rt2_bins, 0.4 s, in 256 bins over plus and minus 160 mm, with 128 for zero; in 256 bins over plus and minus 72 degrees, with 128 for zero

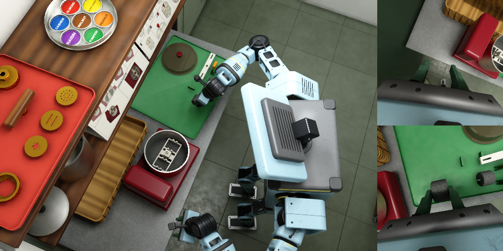R 380 -347 158, 33 -16 -93, -41 -91 1, 40. L 432 301 320, 43 -5 -90, -13 -99 -1, 50. Base. Camera 417 470 1797, 0 -38 -93, -100 -7 3

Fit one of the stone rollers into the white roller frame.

0 153 184 170 128 128 128 254 128 128 128 128 128 128 138 128 128 128
